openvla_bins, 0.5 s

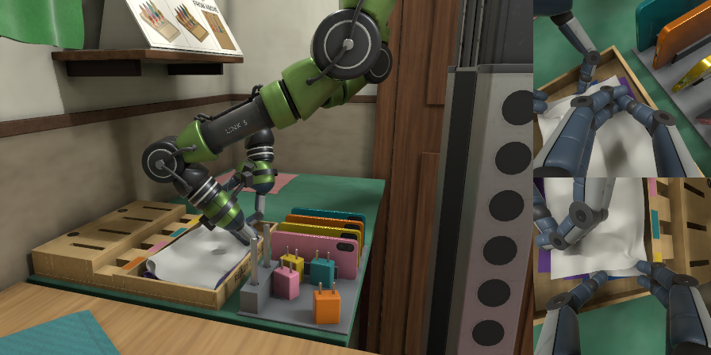R -84 93 898, -53 85 -4, -84 -51 16, 40, tips 0 -29 146, 12 28 147, -12 28 147. L -34 120 826, 41 54 73, 61 43 -66, 0, tips 0 -1 141, 12 -1 145, -12 0 145. Base. Camera 350, -1 -97 -25

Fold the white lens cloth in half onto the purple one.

133 130 126 128 128 128 92 128 128 128 128 128 128 128 128 128 128 128 128 128 128 128 0 128 128 128 128 128 128 128 128 128 128 128 128
